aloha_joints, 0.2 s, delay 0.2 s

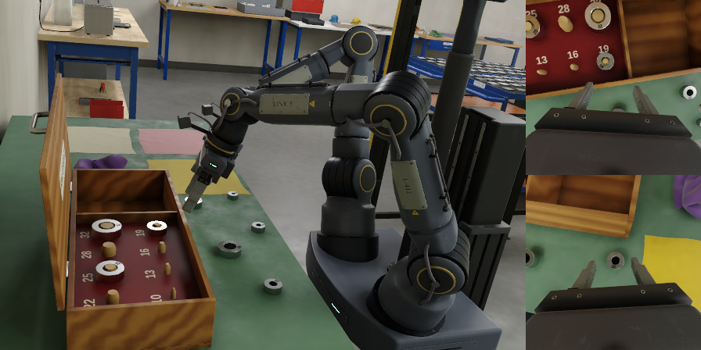R joints -26 -4 -41 120 -8 31 -30, 422 -308 91, 50 14 -85, 25 -97 -1, 65. L joints -33 35 10 84 -37 59 42, 501 -57 141, 37 -9 -92, -24 -97 0, 73. Torso joints 424. Base. Camera 715 956 616, -32 -88 -37, -95 29 12
[-0.579, 0.609, 0.180, 1.471, -0.640, 1.021, 0.739, 0.67, -0.452, -0.070, -0.710, 2.102, -0.136, 0.537, -0.520, 0.59, 0.424, 0.000, 0.000, 0.000]

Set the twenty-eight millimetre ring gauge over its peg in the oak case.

[-0.665, 0.505, 0.177, 1.697, -0.658, 0.962, 0.896, 0.67, -0.452, -0.069, -0.709, 2.101, -0.137, 0.537, -0.519, 0.59, 0.424, 0.000, 0.000, 0.000]
